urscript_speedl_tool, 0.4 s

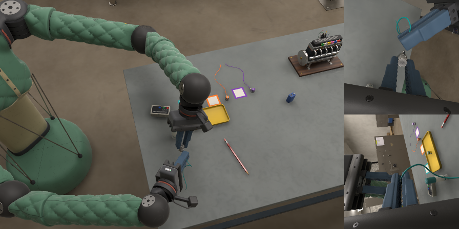R 11 876 398, 43 25 87, 6 95 -30, 5. L 2 871 441, -19 91 -37, -92 -30 -25, 14. Camera 1108, -3 84 54, 100 3 0

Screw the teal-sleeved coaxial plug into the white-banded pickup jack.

speedl(in_tool([-0.013, -0.002, 0.016, 0.00, 0.00, 0.00]), a=5) # right
rq_move(255) # right
speedl(in_tool([0.000, 0.000, 0.000, 0.00, 0.00, 0.00]), a=5) # left
rq_move(254) # left
